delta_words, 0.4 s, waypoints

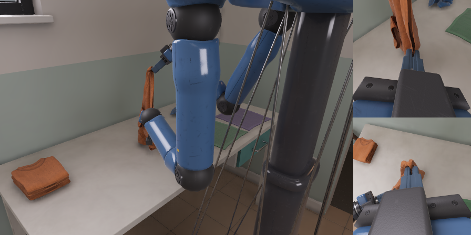R -91 270 1166, -70 69 20, 28 0 96, 3. L -101 469 1039, -9 44 89, 96 27 -4, 3. Base. Camera 1484, 1 40 92, 100 -2 0

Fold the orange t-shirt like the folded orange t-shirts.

R right 4 up 6 away 1 cw 2 tipleft 1 close 3 L left 23 up 38 near 36 tipnear 6 tipleft 8 close 3 B500500500
